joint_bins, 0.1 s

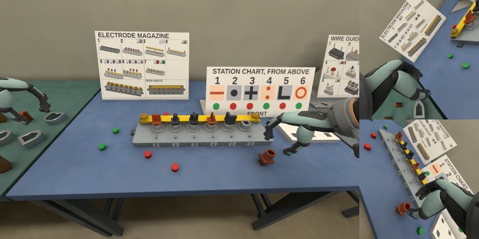R joints 136 110 -94 134 114 -72 54, 484 -265 97, 0 0 -100, 93 37 0, 35, tips 13 16 104, 18 64 105, 3 64 105. L joints 114 105 -70 110 120 -80 47, 562 341 137, 0 0 -100, -98 21 0, 35, tips 13 -15 105, 17 -63 106, 4 -63 105. Torso joints 73. Base. Head -3 18. Camera 292 -5 343, 76 -5 -65, -5 -100 2

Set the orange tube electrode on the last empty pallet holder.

124 128 127 120 149 134 81 119 128 128 128 128 128 128 128 128 128 128 128 128 128 128 128 128 112 128 128 128 128 128 128 128 128 128 128 128 128 128 128 128
